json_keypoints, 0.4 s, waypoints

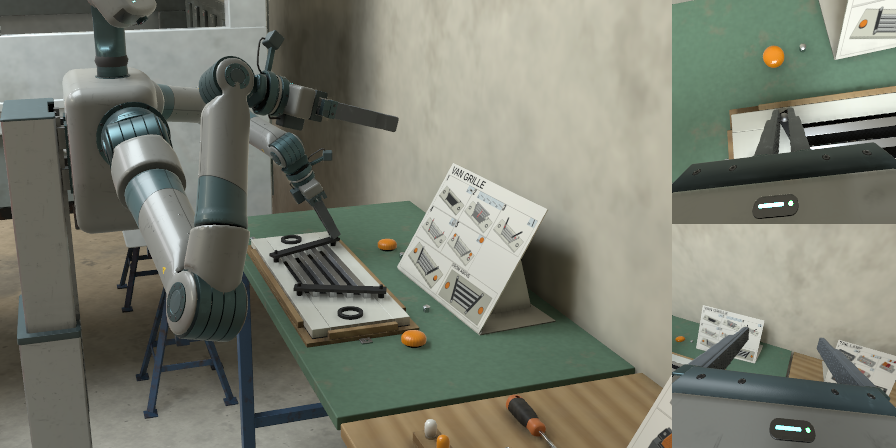R 436 -463 514, 95 15 -29, 17 -98 5, 128. L 600 266 59, 46 0 -89, 0 -100 0, 15. Base. Camera -61 -1851 816, 29 90 -32, 95 -30 -1
{"right": {"points": [322.2, -480.7, 549.1, 423.2, -390.3, 510.2, 448.0, -536.0, 517.8]}, "left": {"points": [544.1, 265.9, 165.1, 599.9, 248.6, 58.8, 599.9, 283.5, 58.9]}, "base": [0.0, 0.0, 0.000]}

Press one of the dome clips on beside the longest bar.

{"right": {"points": [321.8, -481.2, 549.0, 422.7, -390.8, 510.0, 447.6, -536.5, 517.6]}, "left": {"points": [543.3, 265.7, 164.8, 599.9, 243.3, 59.0, 599.8, 288.1, 58.9]}, "base": [-0.1, 0.0, 0.000]}
